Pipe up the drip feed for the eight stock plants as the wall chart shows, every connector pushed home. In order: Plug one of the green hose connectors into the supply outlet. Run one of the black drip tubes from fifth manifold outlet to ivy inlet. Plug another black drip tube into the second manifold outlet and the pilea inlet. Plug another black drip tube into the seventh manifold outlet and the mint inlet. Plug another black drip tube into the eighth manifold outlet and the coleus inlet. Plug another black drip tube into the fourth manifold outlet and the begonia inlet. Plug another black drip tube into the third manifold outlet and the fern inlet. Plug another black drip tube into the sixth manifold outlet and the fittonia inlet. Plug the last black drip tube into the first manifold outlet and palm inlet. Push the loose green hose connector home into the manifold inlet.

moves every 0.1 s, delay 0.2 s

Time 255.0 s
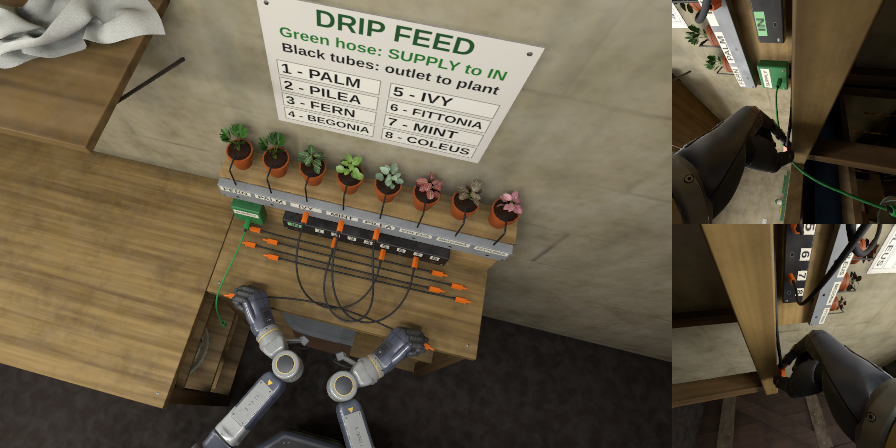C568 R556799290587550499528454584002t515535624i516559626m506544574r490540566l479539560e527790193 L437798320421549536489547412002t515464625i515439625m507456574r490460566l479461560e423790220

Ri503485494m500500497r500500497l501501497 Lm500500497r500500497l501499497
Rm500500497r500500497 L500499499m500500497r500500497l501500497
R499496497m500500497r500500497l500500498 L499496498m500500497r500500497l500500498
R499493496m500500497r500500497l500500498 L499493496t502488496i502511496m500500497r500500497l500500498
R498490494 L498491493i502512496m500500497r500499497l500500498
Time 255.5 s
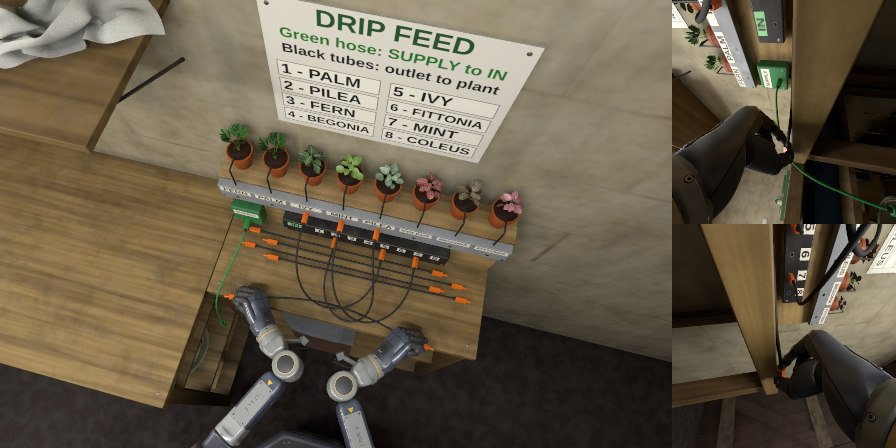C568 R556799290587550499528453584001t515535624i517558625m506544570r490540561l479540555e527790193 L437798320421549536489547412001t515464624i516441625m507456570r490460562l479460555e423790220

R498489491m500500497r500501497l500501498 L498489491m500500497l500499498
R497489489 L497488490t501487496m500500497r500499498l500499498
R497489489m500500497l500501498 L497489489m500500497
R498493492 L498493492i502513496r499499498l500499499
Rt503515495m500501498r499501499l500501499 L499497497i502513495m500499498
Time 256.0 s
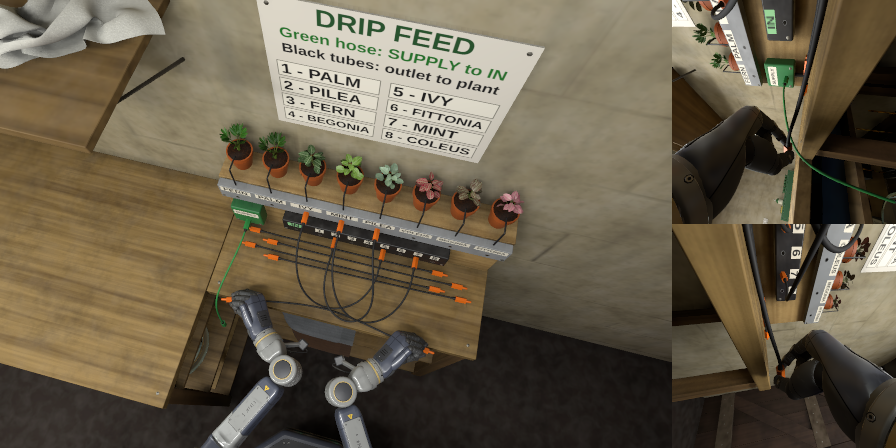C568 R555794286587550499528454584001t515535624i517557625m506544565r490541557l479540552e527790190 L436794317421549536489547412001t515464624i516441625m507456565r490459558l479460552e422790217

hold
Lt502486495i502514495r500498499
Lt502485495
R500499499 Ll500499500
R500497498499498500500t503517494i501485494r500501500 L501497497500502500500t503484494i503515494
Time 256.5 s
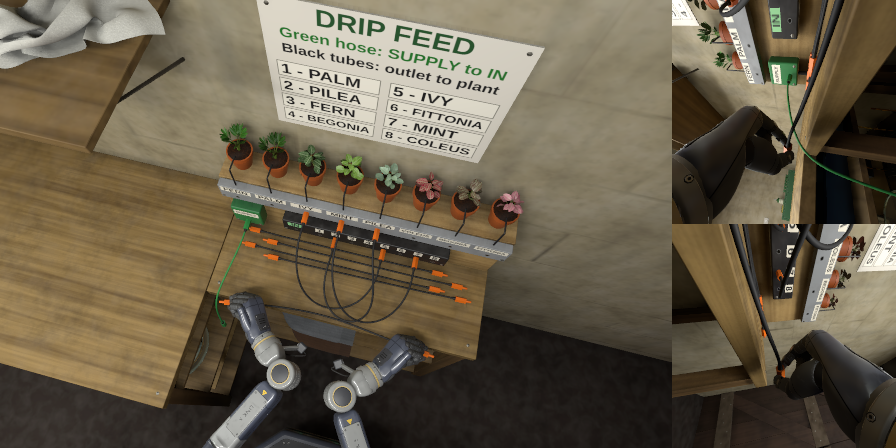C568 R554792284587550499528454584002t515535624i517557625m507545563r490542556l478542551e526791188 L436792315421549536489547412001t515464624i516442625m507455563r490458556l478459551e421791216

R498491493497492500500 L506488490497509501500
R497486488495487501500 L510479484495515501500
R497483486494485501500 L511475482494517501500t502484494
R497484486494484501500 L511476482494518502500
R497484487494484502500 L511477483494518502500
